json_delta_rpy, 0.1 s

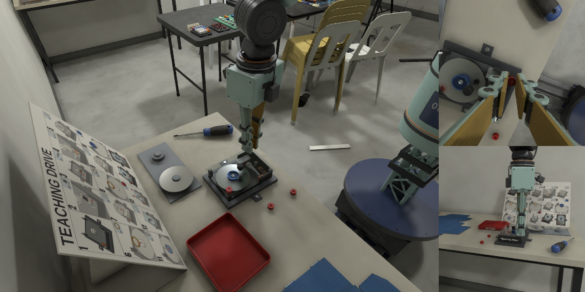R 812 -226 853, 0 0 -100, -97 -24 0, 14. Base. Camera 1180 197 1360, -39 -62 -68, -84 55 -3

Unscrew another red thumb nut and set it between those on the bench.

{"arm": {"rotation": {"roll": 0.0, "pitch": 0.0, "yaw": 8.5}, "grip": 0.04}}
